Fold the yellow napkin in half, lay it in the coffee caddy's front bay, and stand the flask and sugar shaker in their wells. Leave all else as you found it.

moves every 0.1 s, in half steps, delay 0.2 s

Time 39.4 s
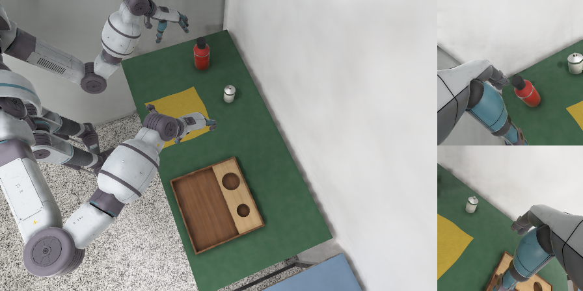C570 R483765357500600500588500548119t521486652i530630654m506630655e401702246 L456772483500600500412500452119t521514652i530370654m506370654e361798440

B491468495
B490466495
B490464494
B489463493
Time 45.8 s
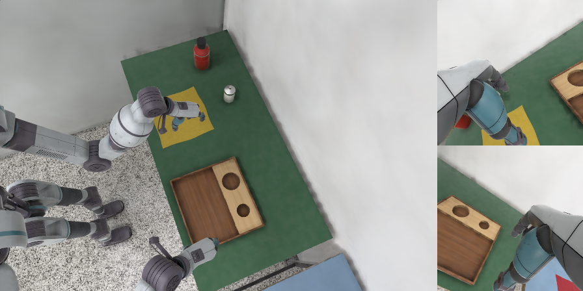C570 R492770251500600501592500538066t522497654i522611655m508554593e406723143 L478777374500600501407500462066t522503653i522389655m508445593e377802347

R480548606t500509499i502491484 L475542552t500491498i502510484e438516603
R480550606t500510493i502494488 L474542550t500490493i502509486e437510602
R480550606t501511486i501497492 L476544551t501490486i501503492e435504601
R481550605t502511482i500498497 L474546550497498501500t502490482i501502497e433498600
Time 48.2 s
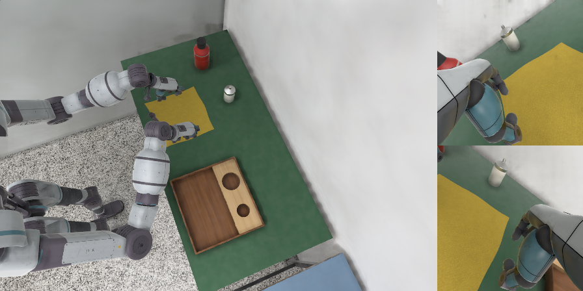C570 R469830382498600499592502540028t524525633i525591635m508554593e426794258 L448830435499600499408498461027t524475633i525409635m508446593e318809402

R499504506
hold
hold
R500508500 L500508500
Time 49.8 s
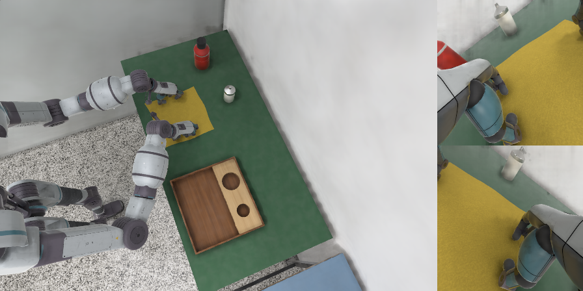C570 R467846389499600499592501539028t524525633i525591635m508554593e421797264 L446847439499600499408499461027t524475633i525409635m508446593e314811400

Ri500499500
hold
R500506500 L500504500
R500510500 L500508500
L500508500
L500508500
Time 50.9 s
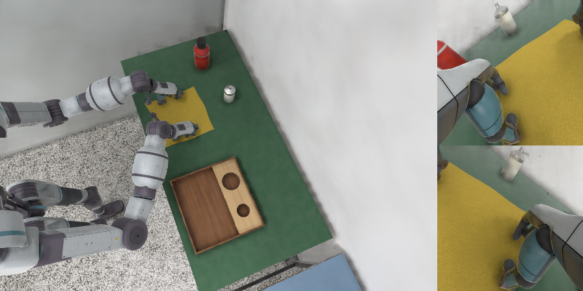C570 R467847389499600500592500539028t524525633i525591634m508554593e421798264 L446848439500600500408499460027t524475633i525409634m508446593e314811399

Lt500496500i500499501
Rt500502500
Rt500502499i500496500m500500499 Lt500498500i500499501
Rt501506498i501492499m500499496 Li500499501
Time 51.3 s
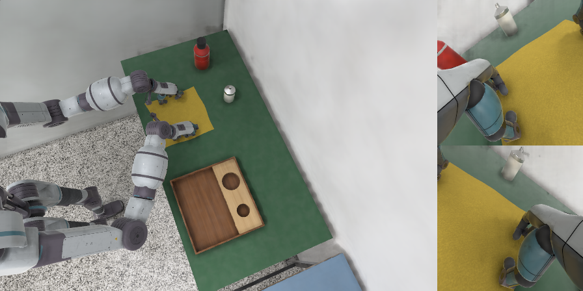C570 R467847389499600500592500539025t524528633i525592634m508554593e421798264 L447848439500600500408500460022t524470633i525410634m508446593e314811399

Rt501510497i502488498 Lt500498500
Rm500500496
Rt500506499m500500496
Rt500504500i501494500m500500496 Lt500498500
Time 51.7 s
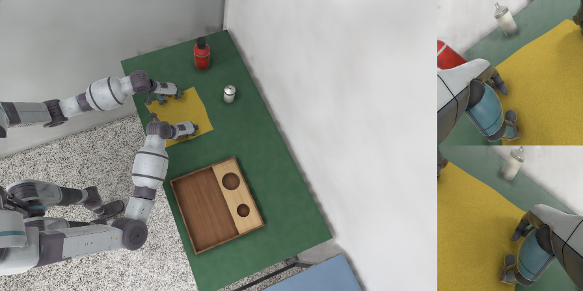C570 R467847389499600500592501539014t525535631i526585632m508554589e421798264 L446848439500600500408500460021t524469633i525409634m508446593e314811399

Rt500504500m500500496
Rt500504499i500494500m500500496
Rt500505499i500494500m500500496
Rt500505499i501494500m500500496 Lt500501500i500501501m500500499
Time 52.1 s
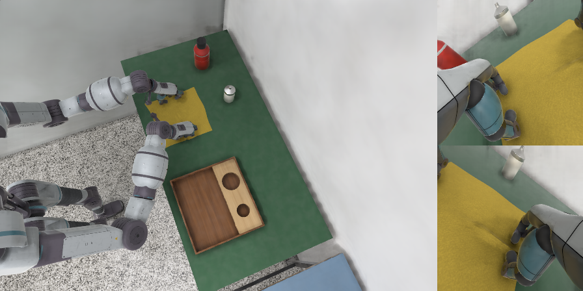C570 R467848389499600500592501539006t525541630i527580632m508554584e421798264 L446848439500600500408500460020t524468633i525409634m508446593e314811399

Rt500505500i501494500m500501497 Lt500497499i500505500m500500497
Rt500505500i501494500 Lt501492497i501509498m500501496
Rt500504499i501494499m500502499 Lt501491497i501510498m500500496
Rt500504499i500494499 Lt501493498i501508499m501500496
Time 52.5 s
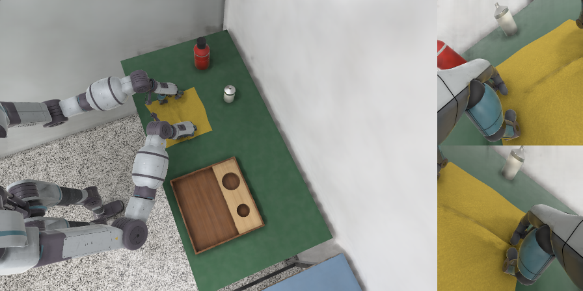C570 R467848389499600500592501539000t525547630i527575632m509555580e421798264 L447848439500600500408500460018t524467632i525410633m508446591e314811399

Rt500504499i500494499 Lt500495499i500506500m501500496
Rt500504500 Lm500500496
Ri501495500 Lt500497500i501505500m500500496
Rt501505499i501494500 Lt500496500i501506500m500500496
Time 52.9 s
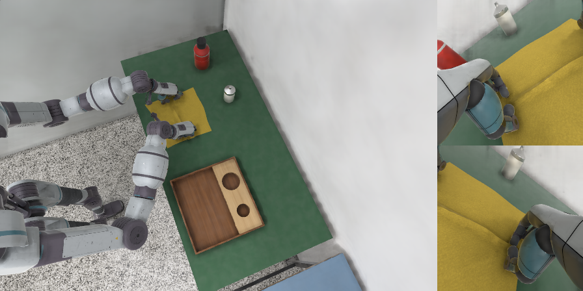C570 R467848389499600500592501539000t525550629i528570631m508556579e421798264 L447848439499600499408499460004t525458630i526419632m509446586e314811399

Ri501493499 Lt500495499i501506499m500500496
Rt501506498i501493498 Lt500495499i501506499
Ri501493498 Lt500495499i500506499m500499498
Rt500507497 Li500505500m500498498
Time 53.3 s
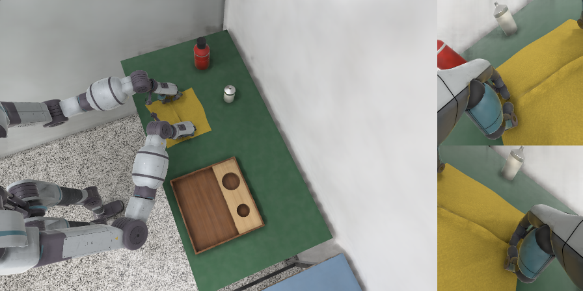C570 R467847389499600500592501539000t525550631i528570633m508556579e421798264 L447848439499600499408499460000t525453629i527424631m509446581e314811399

Lt500496499i500505500
Ri501492497 Lt500496500i500505500
Lt500496500i500505500
Lt501496500i501505500
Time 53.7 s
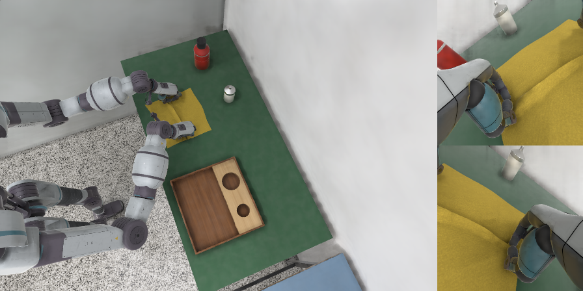C570 R467847389499600500592501539000t525551631i528570633m508556579e421798264 L447849439499600499408499460000t525448629i528429631m509444579e314811399

Lt501495499i501506499
hold
Lt501494498i501507498
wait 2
L497500498t500502499i500500499m500501503
L497492498t499514500i498488501m500502509
L500484500t499526503i497483502m500501509
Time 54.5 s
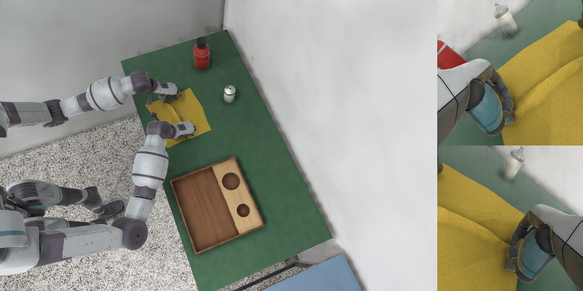C570 R467847389499600500592501539000t525551631i528570633m508556579e421798264 L447848439499600499408499460000t525447631i528430633m509444579e314811399

L502478501i497481502m500500508
L502486501t500514503m500500507
Lt500506500
Rt501507497
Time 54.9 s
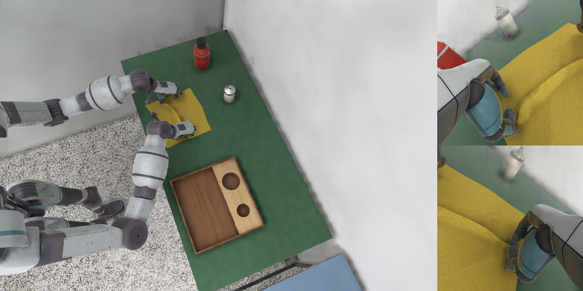C570 R467847389499600500592501539000t525551631i528569633m508556579e421798264 L446845439499600499408499460018t524469633i525414635m509446588e314810400

hold
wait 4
L500504500
hold
hold
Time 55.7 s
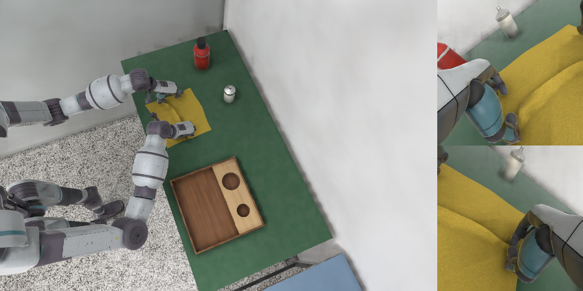C570 R467847389499600500592501539000t525551631i528569633m508556579e421798264 L446844439499600499408499461026t524474633i525409635m509446593e315810400

hold
L500506500
L500510500
L500516500
L500520500
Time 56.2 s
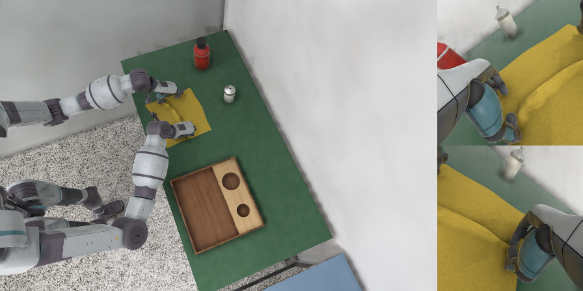C570 R467847389499600500592501539000t525551631i528569633m508556579e421798264 L446845439499600499408499461026t524474633i525409635m509446593e315810400

L499520502
L499514502
L498514499
hold
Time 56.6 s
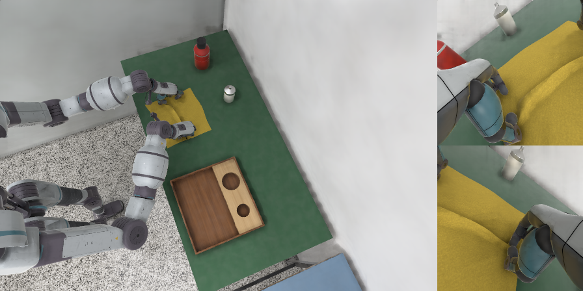C570 R467847389499600500592501539000t525551631i528569633m508556579e421798264 L447848439499600499408499460026t524474633i525409635m509446593e314811400

hold
Lt500497500i500502501
Lt500495500i500504501
hold
Lt500496500i500499501
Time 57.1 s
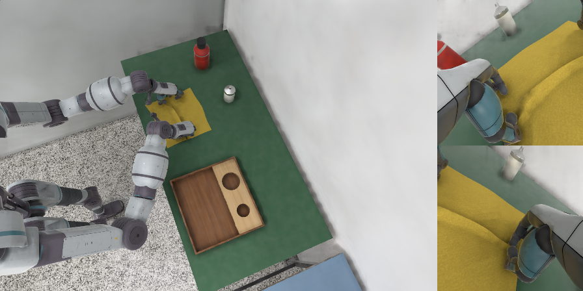C570 R467847389499600500592501539000t525551631i528570633m508556579e421798264 L447848439500600500408500460025t524474633i525409634m509446593e314811399

hold
hold
Lt500498500
Li500499501
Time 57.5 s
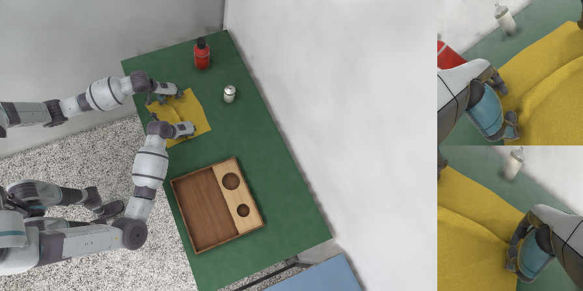C570 R467847389499600500592501539000t525551631i528570633m508556579e421798264 L447848439500600500408500460022t524470633i525409634m509446593e314811399

hold
Lt500498500
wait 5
Lt500501500i500501501m500500499
Lt501497499i501505500m500500497
Lt501492498i501509499m500501496
Lt501491497i501510498m500500496
Lt500493498i501509499m500500496
Lt500495499i501506500m500500496
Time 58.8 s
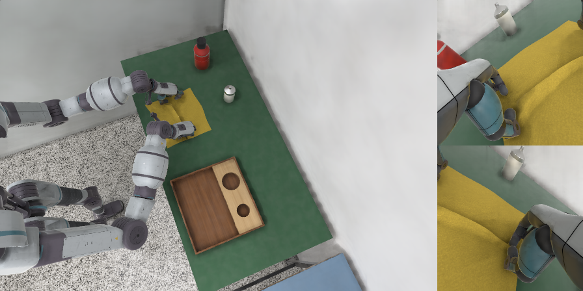C570 R467847389499600500592501539000t525551631i528569633m508556579e421798264 L447848439500600500408499460017t525466632i525411633m509446590e314811399

Lt500496500i500505500m500500496
Lt500496500i500505500m500500496
Lt501496500i501506500m500500496
Lt501496499i501506499m500500496
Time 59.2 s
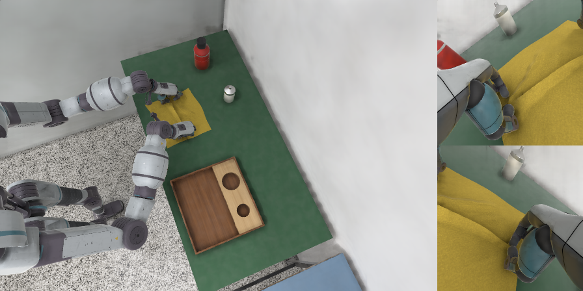C570 R467847389499600500592501539000t525551631i528569633m508556579e421798264 L447848439499600500408499460004t525458630i526419632m509446585e314811399

Lt500495499i501506499m500499497
Lt500495499i501506499m500499498
Lt500495500m500498498
Lt500496500i500505500
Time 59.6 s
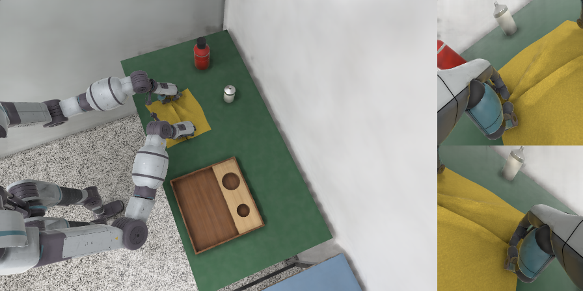C570 R467847389499600500592501539000t525551631i528569633m508556579e421798264 L447849439499600500408499460000t525453629i527425631m509445580e314811399

Lt500496499i500505500
Lt500495499i501505500
Lt500495499
Lt500494499i501505500
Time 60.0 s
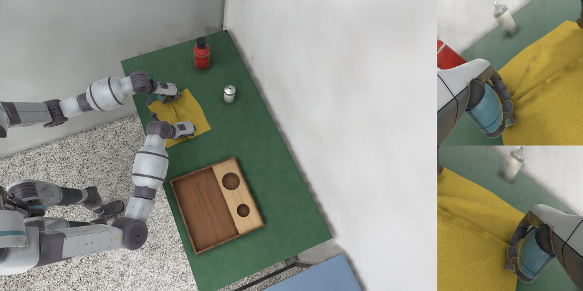C570 R467847389499600500592501539000t525551631i528569633m508556579e421798264 L446849439499600499408499460000t525450629i528429631m509444578e314811399

hold
Lt500493498i500506499
hold
Li501507498
L499510502
hold
R498504499 L499506502t500492497
R498496499 L499498502
R500480500 L499482502
R502460501t501508496 L500462500t501492496
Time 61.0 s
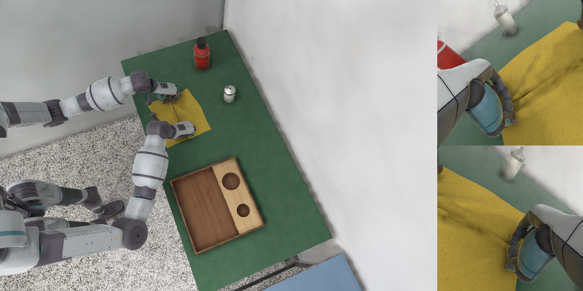C570 R467847389499600500592501539000t525551631i528569633m508556579e421798264 L446848439499600499408499461000t525449631i527430633m509444578e314811400

R500448500 L500448500t501491496i501508496
R498450499e515484502 L498450499
R498460499 L498460499
R500470500 L500472500
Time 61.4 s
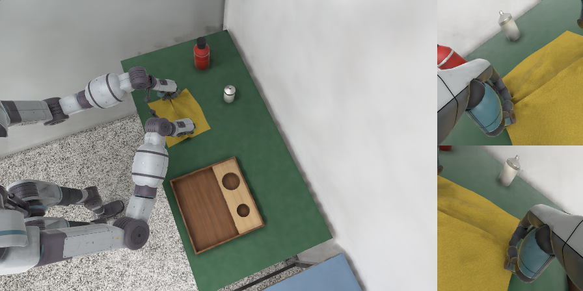C570 R467838389499600500592501539000t525550632i528569634m508556579e422797264 L446840439499600500408499460000t525448632i527430634m509444578e315810401

R498488499 L500488500
hold
R500500500
L498502499
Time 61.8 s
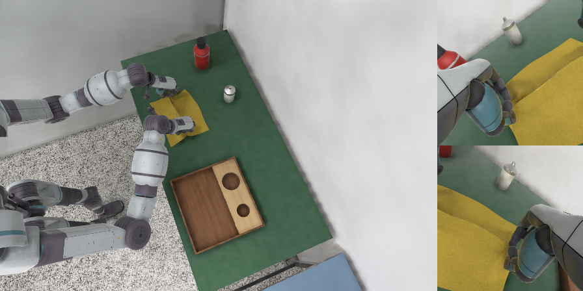C570 R467833389499600500592501540000t525550632i528569634m508556579e424795264 L446834439499600499408499460000t525448632i527430634m509444578e316809403

hold
Li502509496
hold
R498506499
hold
Lt501491495
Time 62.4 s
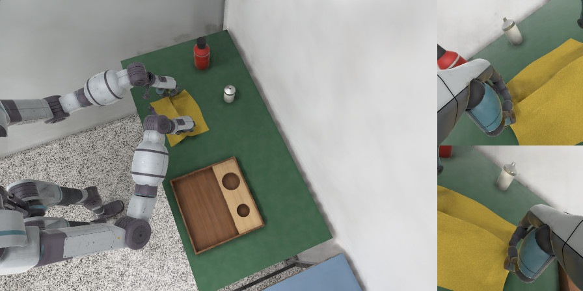C570 R467833389499600500592501540000t525550632i528569634m508556579e425794264 L446834439499600499408499461000t524448632i528430635m509444578e316809403

Li501509495
hold
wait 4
R499488497 L501488498
R500470496 L500470496
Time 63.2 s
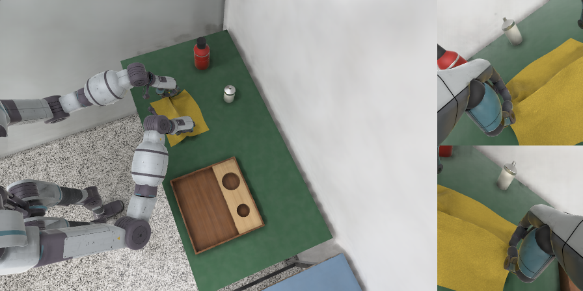C570 R467833389499600500592501540000t525550632i528569634m508556579e424795264 L446834439499600499408499460000t524448632i527430635m509444578e316809403

R501444494 L501442494
R501426491e523478500 L502424489
R503410488 L501410487
R503406483 L500408484
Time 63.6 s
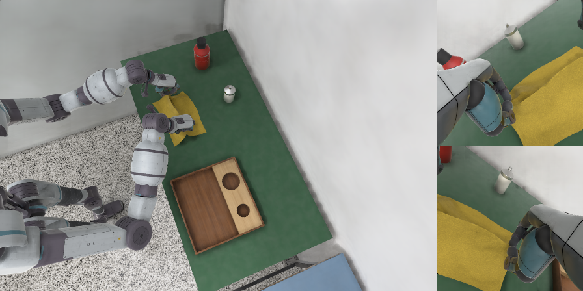C570 R467827388499600500592501540000t525550632i528569634m508556579e426794264 L447828438499600499408499460000t524448632i527430635m509444578e317808405

R504418470 L504416470
R506430453 L507430451
R510448427e522488446 L512450426
R514462404499502502500e517492422 L517464406
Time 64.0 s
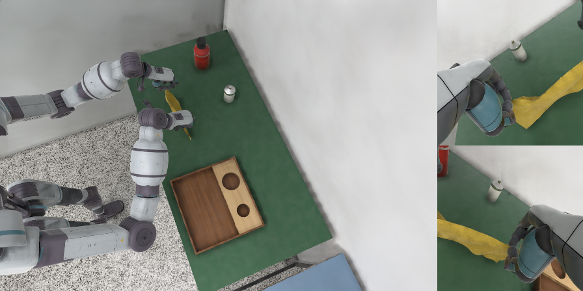C570 R467807383499600500592501540000t525551632i528569634m508556579e431789263 L447807433499600500408499460000t524448632i527430635m509444578e322805408

R516476392e511498409 L518474393499502502500
R515480389e505498404 L517478390
R515488389e499496401 L516488392
R515492389e494494398 L518492393
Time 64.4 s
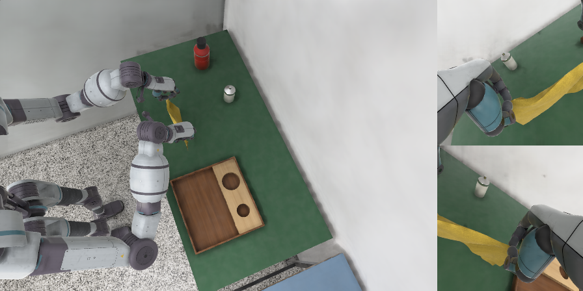C570 R470799363499600500592501539000t525551632i528569634m508556579e434788248 L450800413499600499408499461000t524448632i527430635m509444578e330806404

R515496389499502502500i502492496e489490395 L517498390499502502500
R515500386e486488393 L518500388
R516498387e482482391 L518500388
R515504389e478480390 L516504387
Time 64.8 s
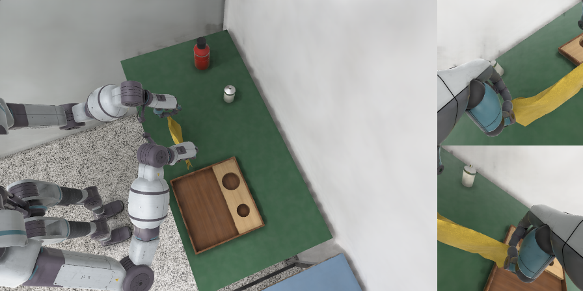C570 R473798343499600500592501539000t525551632i528569634m508556579e433787226 L453799393499600499408499461000t524448632i527430635m509444578e337809395

R515500389 L518498388500502500500e534502464
R515500389500502500500 L517500390e536494481
R515498389 L516500392e540488495
R515502389 L517502390e545484498
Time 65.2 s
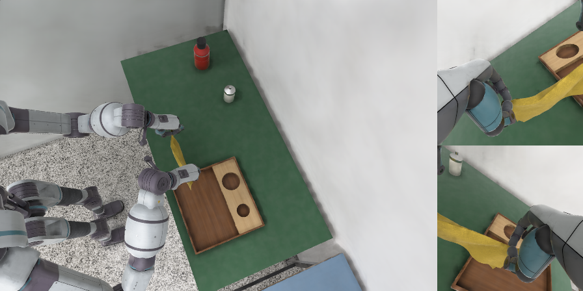C570 R476798317499600500592501538000t525551632i529569634m508556579e428782203 L457798367499600500407499462000t524448632i527430635m509444578e344811385

R515498389 L520498389e553472512
R515498389 L517500390497502501500e559466518
R515500389499502502500 L516502392e563466511
R514502391 L516502392e570460506
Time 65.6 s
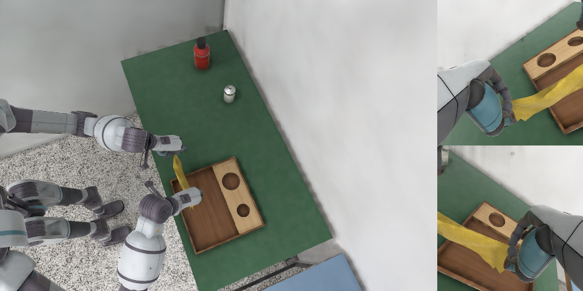C570 R480798294499600500593501537000t525551632i529569634m508556579e420773180 L461798344499600500407499462000t524448632i527430635m509444578e354807385

R516498396 L517498394e577448510
R515498402500500500500 L515500405500502500500e570454499
R510500427 L511502428e546476480
R506500453 L507500451e524494475
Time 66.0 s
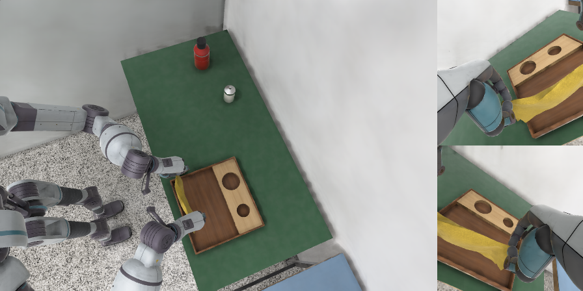C570 R483798271499600500593502537000t525551632i529569634m508556579e411758159 L464798321499600500407499463000t524448632i527430635m509444578e369798387

R503500479 L503500479
R501500494
hold
hold
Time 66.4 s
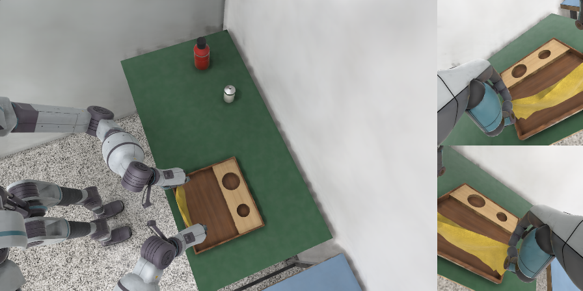C570 R484798262499600500593501537000t525551632i529569634m508556579e406746150 L465798312499600500407499464000t524448632i527430635m509444578e375795383

hold
hold
L501498498
R501498498
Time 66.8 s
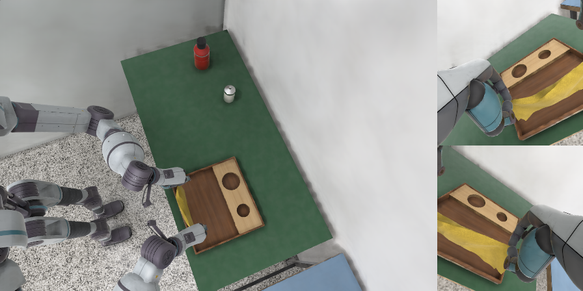C570 R484798262498600500593502536000t525551632i529569634m508556579e406746150 L465799313499600500407499464000t524448632i527430635m509444578e375795383

hold
hold
hold
hold
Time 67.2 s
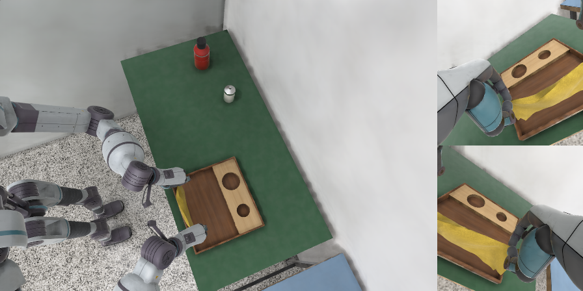C570 R484798262498600500593502536000t525551632i529569634m508556579e406746150 L465798312499600500407499464000t524448632i527430635m509444578e376795383

hold
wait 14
R502510501 L500510500
R503522502 L502522501
R507542504 L507542504
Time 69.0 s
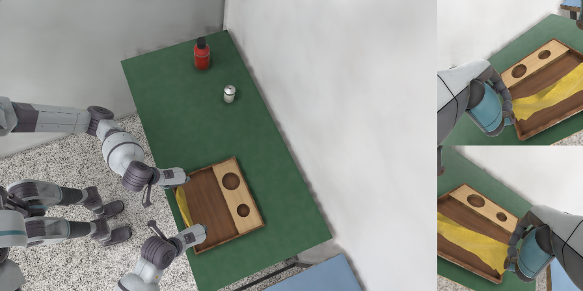C570 R484798262498600500593502536000t525551632i529569634m508556579e406746150 L465798312499600500407499464000t524448632i527430635m509444578e375795383

R513554505 L513554505
R521564507 L523564508
R531566511 L532564512e487508506
R542564515 L541564517e493504508
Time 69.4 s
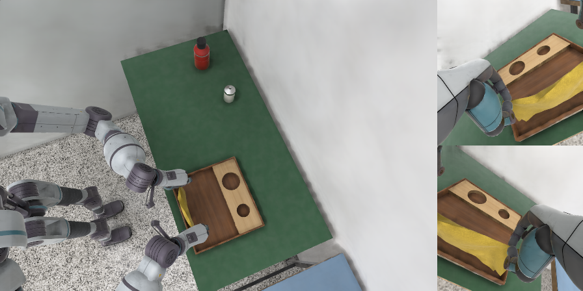C570 R486807263498600500593502536000t525551632i529569634m508556579e405751152 L467808313498600500407498464000t524448632i527430635m509444578e372797383

R549562519 L548564521e495502504
R553562521 L553562521e499500502
R553560521 L553560521e501498498
R551562520 L551560520e504498498
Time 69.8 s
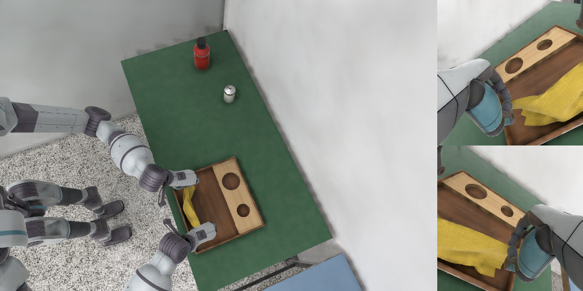C570 R495821266498600500593502537000t525551632i529569634m508556579e407762159 L476821317498600500407498464000t524448632i527430634m509444578e371798384

R554556519 L553558521
R551552520 L553550521
R551540520 L551542520
R547530518 L546530520
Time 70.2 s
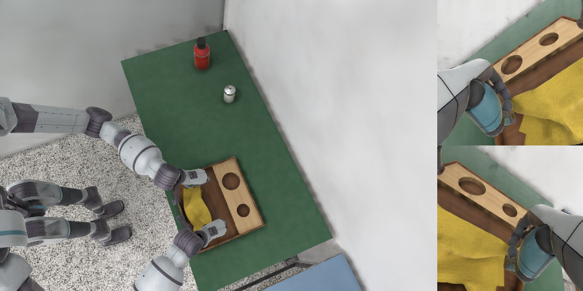C570 R506833271498600499593502537000t525551632i529569634m508556579e410771169 L487834321497600500407498464000t524448632i527430634m509444578e373798383

R542524515 L541524517
R531514513 L531514513
R520508509 L521508507
hold
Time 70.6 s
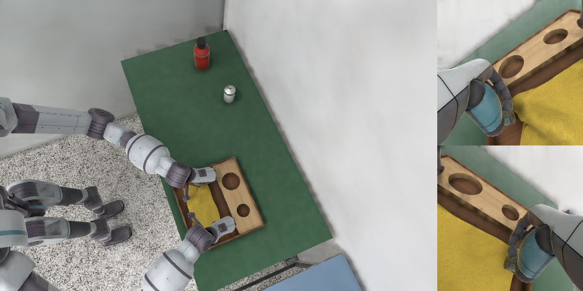C570 R515839274498600500593502537000t525551632i529569634m508556579e414777178 L496840325498600500407498464000t524448632i527430634m509444578e376796380

hold
hold
hold
hold
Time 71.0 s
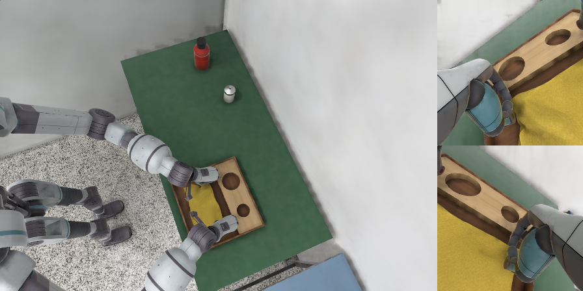C570 R517840275498600500593502537000t525551632i529569634m508556579e416778180 L498840325498600500407498464000t524448632i527430634m509444578e377796380

Rt500503498i500496498m500499503 L502500501t501497497i501505497m500501503
Rt499494500i498504500m500498509 Lt501507500i500497499m500502509
Rt499488502i498509502m500499509 Lt500513501i499492501m500501508
Rt499488502i498510502m500500508 Lt500514502i499490502m500501510
Rm500502504 Lt500508501m500500507
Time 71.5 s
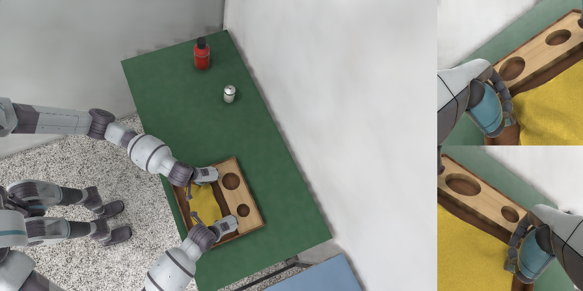C570 R517840275499600500593502537000t524548631i527570633m509554585e415778180 L498840326499600500407499464000t525451631i527429633m509446584e377796380

Rt500497500m500500503 Lt500503501
Rm500500502
R500498500 L500498500
R500488500m500500501 L500488500i500501500
R502472501 L500472500e508490509
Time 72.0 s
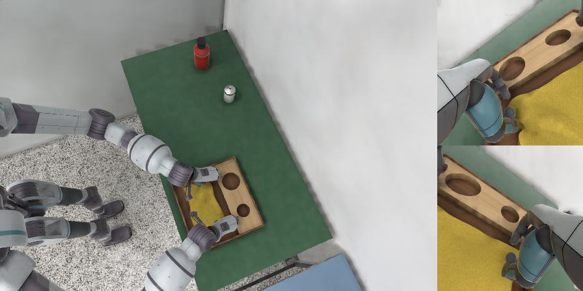C570 R517840275499600500593502537009t524538633i526579636m509555591e415778180 L498840326499600500407499464008t524462633i526421635m509446593e377796380

R502448501 L500448500e514484512
R500434500 L500434500e515482511
R499440497 L500442500e513486505
R498460499 L498462499e511490504
